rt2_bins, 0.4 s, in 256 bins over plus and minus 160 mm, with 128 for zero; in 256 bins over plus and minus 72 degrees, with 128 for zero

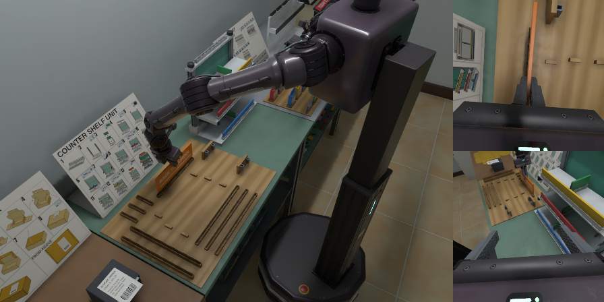R 417 -185 313, 11 83 -54, 99 -14 0, 110. L 490 410 88, 9 -33 -94, -97 -25 0, 5. Base. Camera -381 1006 1137, 50 -52 -69, -72 -70 0

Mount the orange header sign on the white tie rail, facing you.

0 128 128 128 128 128 128 0 129 104 197 128 127 128 255 128 128 128
